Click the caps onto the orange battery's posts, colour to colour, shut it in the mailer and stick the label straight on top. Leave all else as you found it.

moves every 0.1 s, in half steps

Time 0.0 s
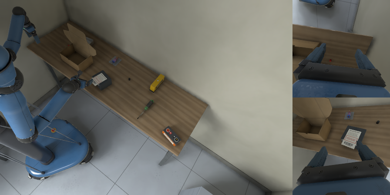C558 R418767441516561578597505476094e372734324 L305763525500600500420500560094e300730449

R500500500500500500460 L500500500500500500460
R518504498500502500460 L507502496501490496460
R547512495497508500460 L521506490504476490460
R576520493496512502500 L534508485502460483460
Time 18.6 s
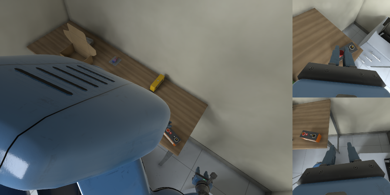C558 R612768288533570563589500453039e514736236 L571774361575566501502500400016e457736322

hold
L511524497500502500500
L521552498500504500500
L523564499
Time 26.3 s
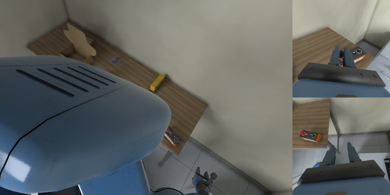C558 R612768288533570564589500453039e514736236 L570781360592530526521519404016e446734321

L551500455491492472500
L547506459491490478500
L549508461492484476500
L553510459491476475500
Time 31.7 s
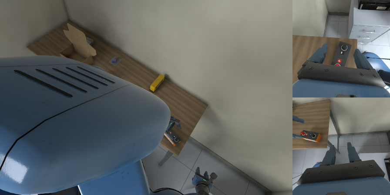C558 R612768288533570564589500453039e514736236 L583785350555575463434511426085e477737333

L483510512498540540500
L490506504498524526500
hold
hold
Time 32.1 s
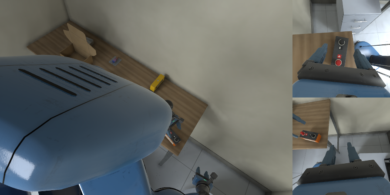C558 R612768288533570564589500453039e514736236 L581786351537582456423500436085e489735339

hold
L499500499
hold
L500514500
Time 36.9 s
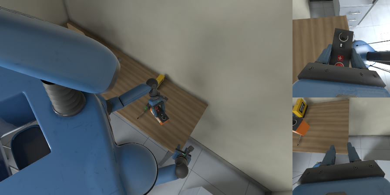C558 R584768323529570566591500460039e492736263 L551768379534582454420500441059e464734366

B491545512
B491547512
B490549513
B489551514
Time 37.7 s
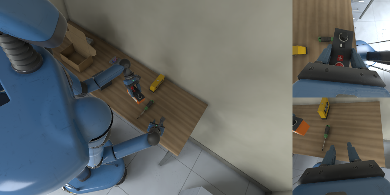C558 R546768364523570568595500467039e460736295 L509768417537582457425500434059e424734396

B488557515
B488557515
B488557515
B488557516
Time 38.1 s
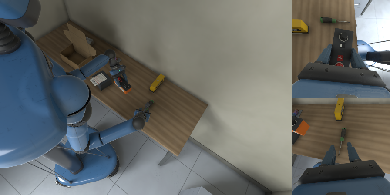C558 R524768385520570569596500472039e441736313 L484768436539582458428500431059e400734412

B488557515
B488557515
B489557515
B489556515
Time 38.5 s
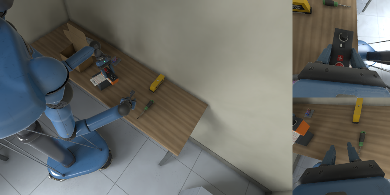C558 R500768405517570570597500476039e421736329 L458768455541582460431500427059e376734426

B489554514
B489553514
B489552514
B489551514
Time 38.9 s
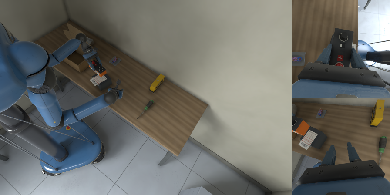C558 R478768423514570570598500481039e401736344 L433768470543582462434500424059e352734438

B490549513
B491547512
B491544512
B491542511
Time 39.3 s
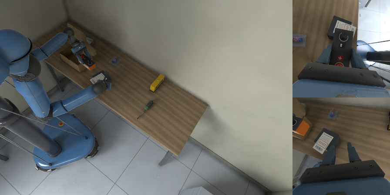C558 R457768438511570571599500484039e383736356 L411768483545582464437500422059e331734448

B492540510
B493538510
B493535510
B494532509
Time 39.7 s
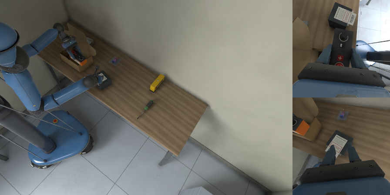C558 R441768449509570571599500487039e369736365 L393768493546582465440500420059e313734456

B494528507
B495525506
B495522506
B496520505
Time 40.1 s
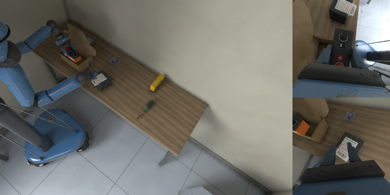C558 R430768456508570571599500489039e359736371 L381768499546582466441500419059e301734461

B497516504
B498513504
B499509503
B499505501
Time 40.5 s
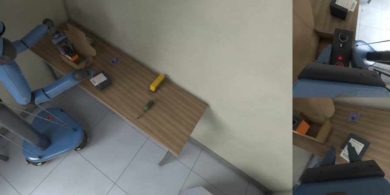C558 R424768459507570571600500490039e354736374 L375768502547582466442500418059e295734463

hold
hold
hold
hold
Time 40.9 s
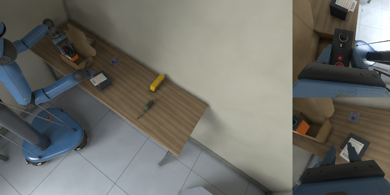C558 R425768459507570571600500490039e353736374 L376768502546582467442500418059e295734463

hold
hold
R494484530504484501491 L505498527
R490470562510468504500 L514500552
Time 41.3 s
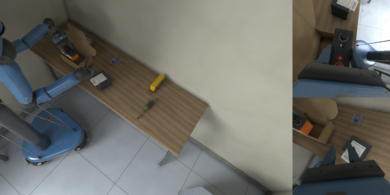C558 R423766464501568573600501499039e356737376 L376769506547582466442500419059e296733465

R489458592513454507500 L518510565
R486452611517446508500 L518524562
R483446616519440509500 L511546541
R483442614519440509500 L502564518
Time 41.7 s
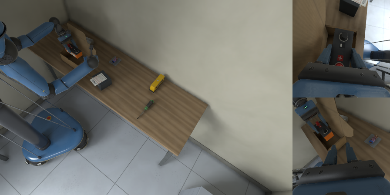C558 R420755488465558574592505539030e376736391 L380777516546582466442499419059e301729474

R481440609520440508500 L496572502
R480442605520440508500 L497570497
R481448595517444508500 L497568497
R482456582516450507500 L497564500
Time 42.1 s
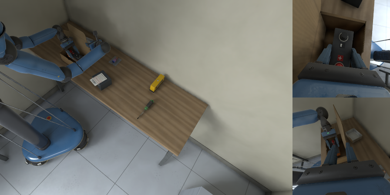C558 R416744510433545559566502575030e398725415 L379794516547582466442500419059e303728475

R472470570510466504500 L497552500
R456482560504486501500 L499538499
R453490544 L497522497
R461494526501502499470 L496514496500500500519
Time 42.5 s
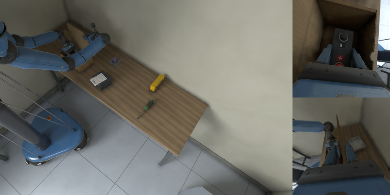C558 R407741522426542552557500582030e402716428 L379803517546582466442499419059e304727478

R475498512 L497504497
hold
R500500500
L500502500
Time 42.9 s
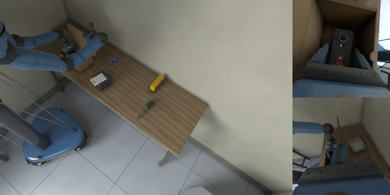C558 R405741523426542553558500581002e400716428 L379803516547582467442500418078e305726478

hold
hold
hold
hold
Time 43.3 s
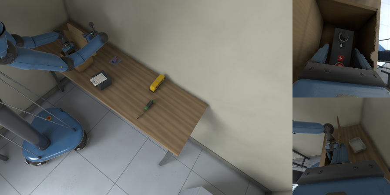C558 R405741523426542552558500582002e400716428 L379803516547582466442499418078e305726478

hold
L501498499
R501498499
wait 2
L499474499
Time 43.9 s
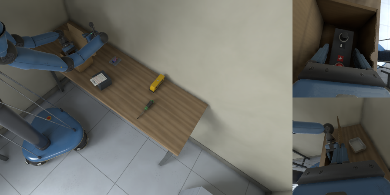C558 R405741523426542553558500582002e400716428 L379803516547582466442499418078e305726478

L499448499
L500428500
L497418503503500497462
L489420512514506486500
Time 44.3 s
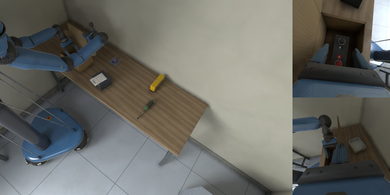C558 R405741523426542553558500581002e400716428 L379788517547582468442501418078e302729474

R499498499501500499500 L479432522528512471500
R494500492512500490500 L470446535540516455500
R490500485528500480500 L461454543550520445500
R484504476546500466500 L459456546554522441500
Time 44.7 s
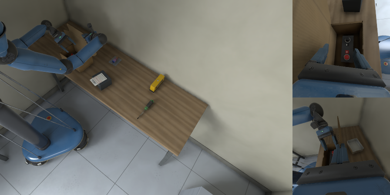C558 R404741522429542557558487581002e398720424 L373776524568571483440541432078e291734466

R478510471561500456500 L457456545557520441500
R475518468571500449500 L457456545557520441500
R475526468578500444500 L457454542555520442500
R480530475575500445500 L460458539551518446500
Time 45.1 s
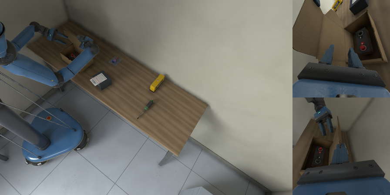C558 R399744514443531576542431559002e384732406 L363765533592540494461586468040e283736462

R484532482571500449500 L461462535548518449500
R487534488565500452500 L463462533546518452500
R491534492563500455500 L463462531543516455500
R494534494560500455500 L464464526540516458500
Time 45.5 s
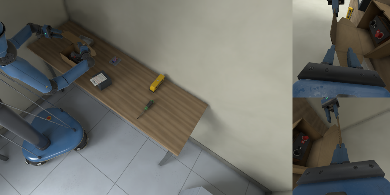C558 R397751511451507587511402514002e377735397 L355757540599507490494600504040e282734470

R497534497558500456500 L468470522536514462500
R499534501557500458514 L472476520530512468500
R500524503539500471500 L482484513519508480500
R500510503514500488500 L493492504508502491500
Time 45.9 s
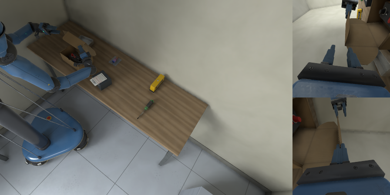C558 R397757510450486585482405474002e381734402 L349752545597487480518595526040e282729483

hold
hold
hold
R499500499499500499524
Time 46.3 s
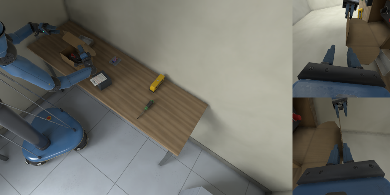C558 R397758510450486585481405473016e381734402 L348751544597486481519594527040e282729483

R507498493502494483500 L503502506516508504500
R519494483505484463500 L505504513537516508500
R536488471507476440500 L506504522558524511500
R549486464510470423500 L506506528575530517500
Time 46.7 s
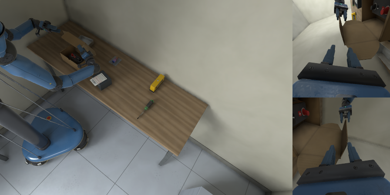C558 R400756507439498579460414467040e385733404 L349752547595498468518586548040e284724492

R557488469511464416500 L505504532582534518500
R562490482511464413500 L504506534585536518500
R568494498509464412500 L502506538587536516500
R574500512511464413500 L502506541585536515500
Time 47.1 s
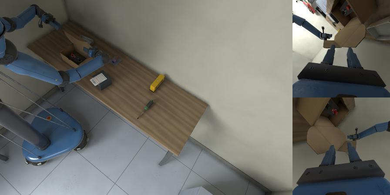C558 R414755503431536563428456446040e396727411 L350753555582536455528544585040e288714505

R571506521511464416500 L504514537581534517500
R563514521510466423500 L506524534577532515500
R533534520507470446500 L514540514553530509500
R498558520502476477500 L521556492521524504500
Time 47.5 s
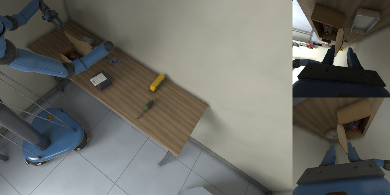C558 R427758507444566550433500426040e403719421 L352759561566566464548500588040e293712506

R478564517500482494500 L521560481504518501500
R478554515500486500500 L518552484500514500500
R485532507500492500500 L510534490500508500500
R493510502 L504512496
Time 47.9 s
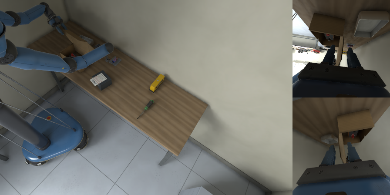C558 R422770511440567544442501418040e405715426 L356770558561567458558499582040e297706510

R499500499
hold
hold
hold
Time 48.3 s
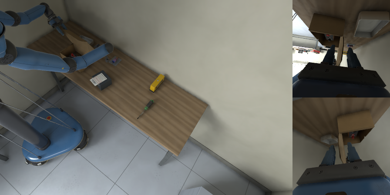C558 R422770510440567544442502419040e405715426 L356770558561567458558498582040e297706510

hold
R501500501
hold
hold
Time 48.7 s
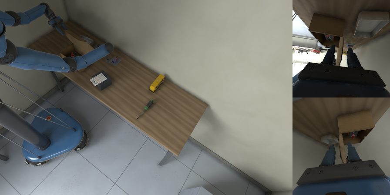C558 R422770511440567544442501419040e405715426 L356770558561567458558499582040e297706510

R504498501500500500460 L506496497500500500460
R509498503 L511496497
L508498500
R501500499499502501500 L503498500500498500500
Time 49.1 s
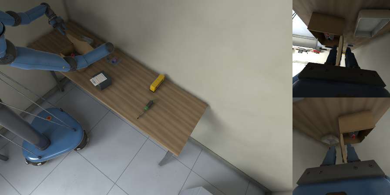C558 R424770511440567544442501419029e406714427 L357770558561567458558499582021e298706510

R496500496500514500500 L497500494500486500500
R490500490500528500500 L491500486500474500500
R485500483500534500500 L488500480500468500500
R481502485500540500500 L491502478500458500500
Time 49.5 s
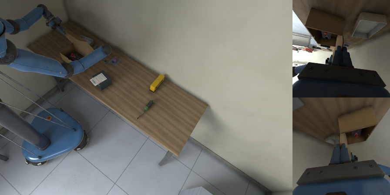C558 R422770509448567553429501430006e399723419 L356770556567567468544499590006e294718498

R477502486500550500500 L494502475500448500500
R471502487500558500500 L495502468500442500500
R467502488500562500500 L498502465500438500500
R463502492500568500500 L505502463499434499500
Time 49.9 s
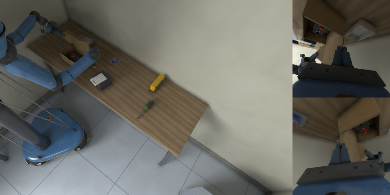C558 R417770506475567570406501465006e382734402 L354770550574567500502499600006e287732474

R459502497500572500500 L509502462499430499500
R459502500501570501500 L510502463499430499500
R465502505503562500500 L513504469501436499500
R469504509503556500500 L516504474501442499500
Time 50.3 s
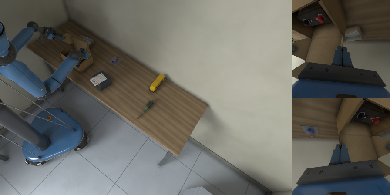C558 R409770504513566574401501516006e369737389 L356770542565566537452499588006e281737450

R471504511503556500500 L516504474501446496500
R472506509506552497500 L515506476504450493500
R475508509511548494500 L514510477508454491500
R476510508514544494500 L514512477511456488500
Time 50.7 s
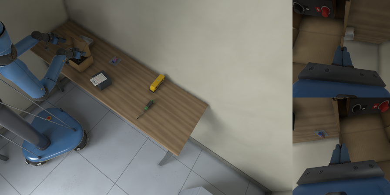C558 R403771506542562567415500553006e366737388 L359771537549561562422499562006e276737443

R480516500520528488500 L505516477518472484500
R486522492526512481500 L495522482525490480500
R488526486528502480500 L488528483528498480500
R490524488524500484500 L491526486524500484500
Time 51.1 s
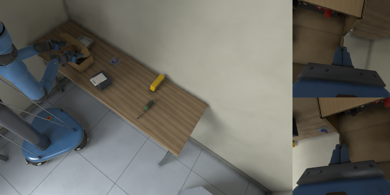C558 R399775504557542570423498564006e365737384 L359774533548542577414502552006e269737438

R494520492518500487500 L496522490517500488500
R496518496514500488500 L498520493514500491500
R497518497512500490500 L498520496514500491500
R497520497512500490500 L498522496514500491500
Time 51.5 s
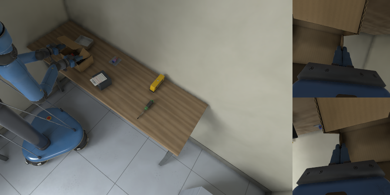C558 R398778502560526575422497563006e365737382 L357778531551527582415503552006e267737437

R497520497512500490500 L498522496514500491500
R498518496512500490500 L497522497512500490500
R500516497513500493500 L500520497512502490510
R500510500507500496500 L501514499507502496508
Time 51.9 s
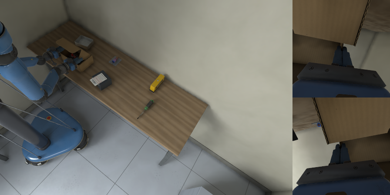C558 R397781501561513578422496562006e365737384 L357781529553513584415504553006e269737438

hold
hold
hold
R501502501 L501502501500500500500
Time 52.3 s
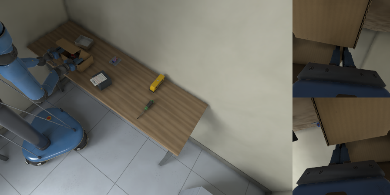C558 R397782501561512578422496562006e365737385 L357782529553512584415504553014e269737438

L499500499499500499500
L484496479486496495500
L468492461470490488500
L462486453464488485500
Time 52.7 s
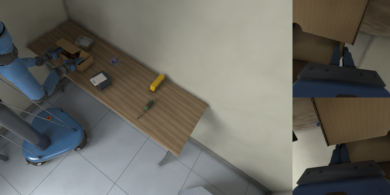C558 R397782501561512578422496562006e365737385 L353781525551519584414514549014e263736435

L462482453464488485500
L465480456463488484500
L471466461460488484500
L479448467459486483500
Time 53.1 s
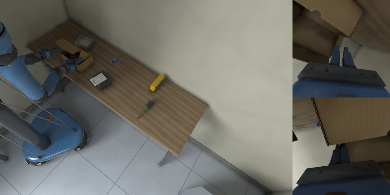C558 R397782501561512578422496562006e365737385 L345775515546537581413536534014e251732429

L485436469457486481500
L495428470449484479500
L508426472443480476540
L532432481444470472540
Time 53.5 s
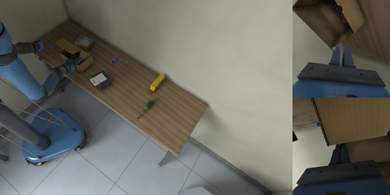C558 R397782501562512578422496562006e365737385 L344760508545558568418558505014e249731428

L555442494447458469540
L581454508450450469540
L595466513451450470535
L587476514458458474500
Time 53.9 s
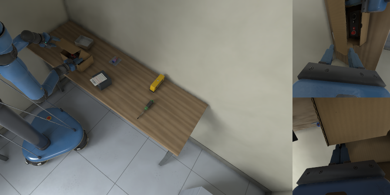C558 R397782501562512578422496562006e365737385 L360749508539572557441567455054e271737441

L564482511470468482500
L533488506484482490500
hold
hold
